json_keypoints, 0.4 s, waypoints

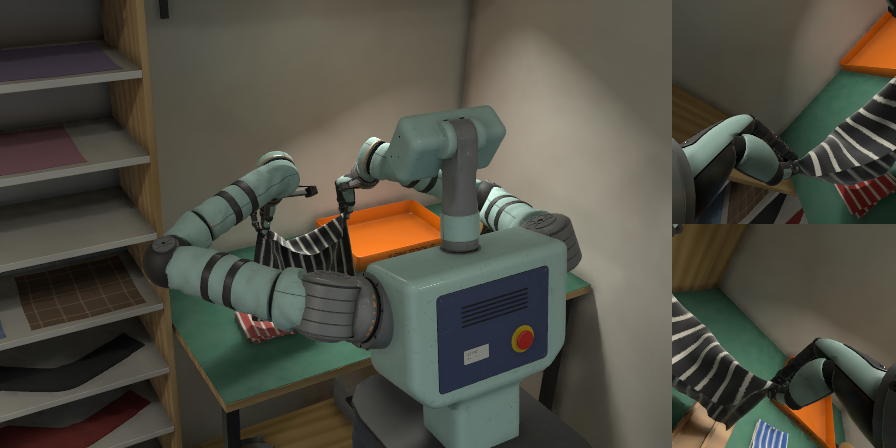R 547 -56 272, 9 1 -100, 100 -1 9, 0, tips 12 27 104, 17 37 104, 4 39 104. L 548 147 276, 8 0 -100, -100 1 -8, 0, tips 12 -28 104, 17 -39 104, 3 -43 103. Base. Camera -812 736 1013, 78 -44 -44, -48 -87 2
{"right": {"points": [536.8, -56.9, 391.2, 537.4, -55.6, 270.8, 557.3, -55.8, 272.5], "thumb": [11.9, 26.6, 104.2], "index": [16.6, 37.4, 103.8], "middle": [3.5, 39.0, 104.3]}, "left": {"points": [538.1, 146.8, 395.3, 537.7, 147.1, 274.8, 558.1, 146.9, 276.5], "thumb": [11.8, -27.7, 103.9], "index": [17.0, -38.7, 104.3], "middle": [3.5, -42.8, 103.0]}, "base": [0.0, 0.0, 0.000]}

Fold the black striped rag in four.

{"right": {"points": [536.9, -54.2, 391.9, 536.3, -53.3, 271.5, 556.2, -53.5, 273.0], "thumb": [14.5, 43.8, 98.3], "index": [16.3, 28.3, 99.6], "middle": [3.9, 35.9, 102.4]}, "left": {"points": [538.4, 149.4, 395.4, 537.2, 149.6, 275.0, 557.1, 149.4, 276.5], "thumb": [14.2, -42.2, 99.0], "index": [15.9, -28.2, 99.3], "middle": [3.5, -42.8, 102.4]}, "base": [-57.1, 100.7, 0.000]}
